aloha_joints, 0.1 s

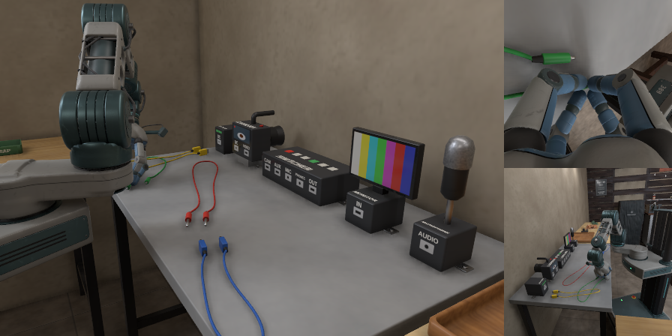R joints 42 -87 41 93 0 80 -135, 380 92 24, -40 -41 -82, -91 7 40, 8, tips 0 -15 157, 12 0 156, 0 12 156, -16 0 157. Torso joints 531. Base. Camera -237 -788 391, 76 57 -31, 60 -80 0
[0.726, -1.526, 0.722, 1.628, -0.004, 1.394, -2.353, 0.05, 0.000, -0.015, 0.157, 0.012, 0.000, 0.156, 0.000, 0.012, 0.156, -0.016, 0.000, 0.157, 0.531, 0.000, 0.000, 0.000]

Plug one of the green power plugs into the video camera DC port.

[0.784, -1.661, 0.639, 1.774, 0.107, 1.304, -2.494, 0.02, 0.000, -0.012, 0.156, 0.012, 0.000, 0.156, 0.000, 0.011, 0.156, -0.012, 0.000, 0.155, 0.531, 0.000, 0.000, 0.000]
